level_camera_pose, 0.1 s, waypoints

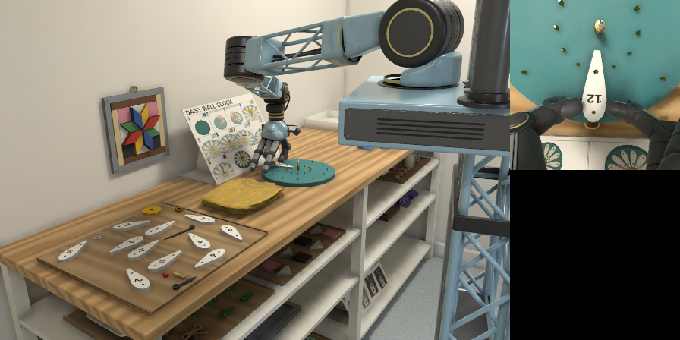R 68 554 1720, -1 100 -3, -58 -2 -82, 30, tips 0 -29 158, 30 124 158, 0 25 161, -30 121 160. Base. Camera 583, -1 32 95, 100 3 0
R517639680499600497442498418030t500500500i500500500m500500500r500500500 B500500500

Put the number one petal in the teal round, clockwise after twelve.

R517638680499600497442498418032t500500499i500501500m500502500r500503498
